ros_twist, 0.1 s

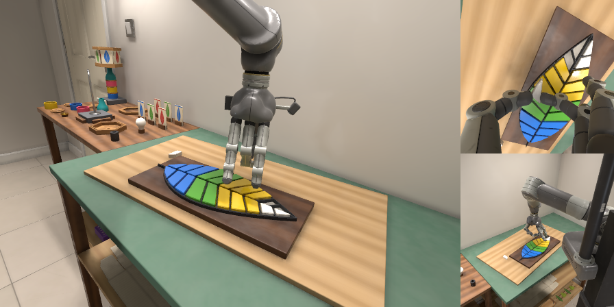R 578 217 93, -2 -4 -100, -49 -87 4, 12, tips 0 -20 159, 30 95 176, 0 15 161, -30 102 174. Base. Camera 356 -275 339, 31 87 -39, 95 -31 6

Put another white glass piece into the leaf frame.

twist: {linear: {x: 0.060, y: -0.244, z: -0.042}, angular: {x: -0.03, y: -0.02, z: -0.75}}
gripper: {position: 0.000}
thumb: {thumb_x: 0.000, thumb_y: 0.000, thumb_z: 0.000}
index: {index_x: 0.000, index_y: 0.000, index_z: 0.000}
middle: {middle_x: 0.000, middle_y: 0.000, middle_z: 0.000}
ring: {ring_x: 0.000, ring_y: 0.000, ring_z: 0.000}
cmd_vel: {linear: {x: 0.000, y: 0.000}, angular: {z: 0.00}}
